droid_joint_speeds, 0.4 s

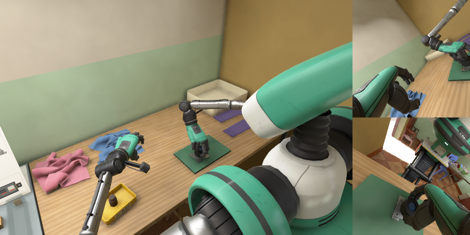R joints 87 15 -91 57 110 -107 -131, 487 -80 850, 0 -1 -100, -100 7 0, 39, tips 16 20 124, 24 74 125, 5 74 125, -10 40 61, -21 40 56. L joints 22 71 -22 116 97 -22 -28, 532 202 963, 44 -38 -81, -60 55 -58, 46, tips 15 -16 124, 24 -77 125, 6 -77 125, -10 -40 66, -22 -39 59. Torso joints 234. Base. Camera -84 403 1530, 71 -44 -55, -54 -84 -2

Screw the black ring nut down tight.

[-0.25, 0.71, 0.33, 0.79, 0.09, 1.01, 1.74, 0.74, -0.007, -0.049, 0.030, 0.003, 0.024, 0.010, 0.002, 0.025, 0.013, 0.000, 0.002, -0.010, -0.001, -0.001, -0.005, 0.00, 0.00, 0.00, 0.00, 0.00, 0.00, 0.00, 0.52, 0.000, 0.000, 0.000, 0.000, 0.000, 0.000, 0.000, 0.000, 0.000, 0.000, 0.000, 0.000, 0.000, 0.000, 0.000, 0.000, 0.000, 0.000, 0.000]
